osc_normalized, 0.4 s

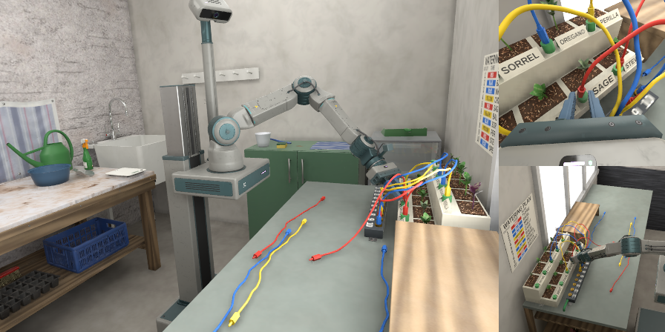R 727 0 93, 63 -44 -64, -57 -82 0, 23. Base. Camera 718 -1151 472, -42 88 -23, 91 42 -6

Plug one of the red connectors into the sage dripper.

[-0.008, 0.005, 0.012, 0.000, 0.000, 0.000, 0.56, 0.000, 0.000, 0.000]
